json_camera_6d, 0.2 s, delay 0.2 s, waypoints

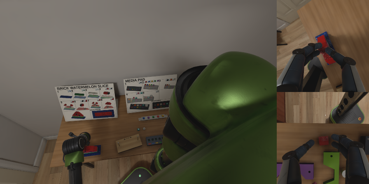R 373 314 899, 6 87 49, -97 16 -17, 44, tips 0 -31 145, 12 30 146, -12 30 147. L -358 345 789, -38 61 70, 38 -59 72, 10, tips 0 15 145, 12 -10 147, -12 -15 146. Base. Camera 1815, 0 -61 -79
{"right": {"position": [0.373, 0.314, 0.899], "rotation": [0.221, 0.465, -0.857, -0.973, 0.159, -0.165], "gripper": 0.044, "thumb": [0.000, -0.031, 0.145], "index": [0.012, 0.030, 0.146], "middle": [-0.012, 0.030, 0.147]}, "left": {"position": [-0.358, 0.345, 0.789], "rotation": [-0.844, -0.536, 0.006, 0.378, -0.587, 0.716], "gripper": 0.010, "thumb": [0.000, 0.015, 0.145], "index": [0.012, -0.010, 0.147], "middle": [-0.012, -0.015, 0.146]}, "base": [0.000, 0.000, 0.000]}

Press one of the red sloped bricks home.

{"right": {"position": [0.373, 0.314, 0.899], "rotation": [0.221, 0.465, -0.857, -0.973, 0.159, -0.165], "gripper": 0.044, "thumb": [0.000, -0.032, 0.145], "index": [0.012, 0.029, 0.146], "middle": [-0.012, 0.030, 0.147]}, "left": {"position": [-0.357, 0.346, 0.791], "rotation": [-0.820, -0.571, 0.038, 0.422, -0.558, 0.715], "gripper": 0.000, "thumb": [0.000, 0.008, 0.145], "index": [0.012, -0.004, 0.147], "middle": [-0.012, -0.009, 0.146]}, "base": [0.000, 0.000, 0.000]}
